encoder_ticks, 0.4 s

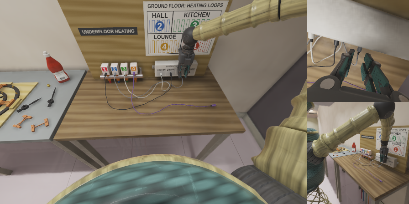R joints 137 42 26 104 -60 -59 45, 736 -347 104, 1 0 -100, -19 -98 0, 30. Torso joints 598. Base. Head -12 49. Camera 127 -18 593, 64 -14 -76, -22 -98 0
3607,2524,2349,3228,1367,1377,2559,30,598,0,0,2048,1907,2609

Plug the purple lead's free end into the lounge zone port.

3713,2543,2256,3323,1375,1398,2844,51,597,0,0,2048,1908,2609
